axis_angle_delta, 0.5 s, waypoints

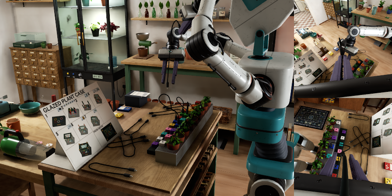R 502 -23 274, -7 53 -85, 100 7 -4, 42. L 411 30 535, 60 -50 -63, -64 -77 0, 4. Base. Camera -57 1386 721, 41 -85 -33, -90 -43 -3

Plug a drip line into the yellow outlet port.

right position: 0.0 0.9 0.0; rotation: 0.26 -0.51 0.82 0.1; gripper: 3.4
left position: 0.0 0.0 0.0; gripper: 0.0
